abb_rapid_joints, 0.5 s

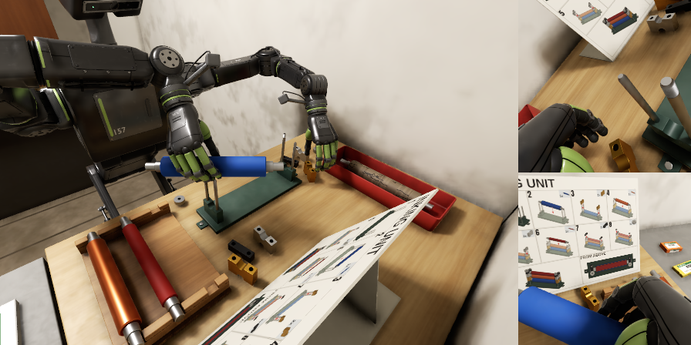R joints 124 12 -101 103 -99 85 -38, 485 38 1008, 26 38 -89, 75 -66 -6, 37, tips 15 20 124, 22 73 126, 4 72 126, -13 69 122, -28 71 109. L joints 122 75 -122 97 103 -53 -9, 498 383 886, -1 0 -100, -89 45 1, 74, tips 15 -2 125, 21 -91 126, 4 -91 125, -13 -92 122, -27 -93 108. Torso joints 285. Base. Camera 867 -193 1321, -59 55 -60, 67 75 3
T_ROB_R: MoveAbsJ [124.4,12.1,-100.7,103.0,-99.5,85.4,-38.1], vmax, fine, tool0;
T_ROB_R: g_MoveTo 36.8;
T_ROB_R: Set_thumb [15.2,20.4,124.4];
T_ROB_R: Set_index [21.5,72.7,125.8];
T_ROB_R: Set_middle [4.3,71.8,125.6];
T_ROB_R: Set_ring [-12.8,69.4,122.0];
T_ROB_R: Set_little [-27.9,71.2,109.2];
T_ROB_L: MoveAbsJ [122.3,75.0,-121.6,97.1,103.1,-52.6,-8.6], vmax, fine, tool0;
T_ROB_L: g_MoveTo 73.8;
T_ROB_L: Set_thumb [15.1,-2.4,124.8];
T_ROB_L: Set_index [20.9,-91.2,125.7];
T_ROB_L: Set_middle [3.7,-91.3,125.2];
T_ROB_L: Set_ring [-12.8,-91.9,121.7];
T_ROB_L: Set_little [-27.4,-93.2,107.7];
Set_torso [284.8];
Set_base [0.0,0.0,0.0];

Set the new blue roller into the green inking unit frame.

T_ROB_R: MoveAbsJ [122.5,5.3,-96.8,96.4,-101.5,76.1,-54.0], vmax, fine, tool0;
T_ROB_R: g_MoveTo 22.2;
T_ROB_R: Set_thumb [15.6,50.7,115.4];
T_ROB_R: Set_index [21.1,55.2,121.7];
T_ROB_R: Set_middle [4.1,63.0,122.9];
T_ROB_R: Set_ring [-12.4,65.2,121.0];
T_ROB_R: Set_little [-27.0,69.5,108.9];
T_ROB_L: MoveAbsJ [122.4,75.0,-121.6,97.3,103.0,-52.6,-8.4], vmax, fine, tool0;
T_ROB_L: Set_thumb [15.1,-2.7,124.8];
T_ROB_L: Set_index [21.0,-90.8,125.7];
T_ROB_L: Set_middle [3.7,-91.4,125.2];
T_ROB_L: Set_ring [-12.7,-91.6,121.7];
T_ROB_L: Set_little [-27.4,-93.5,107.9];
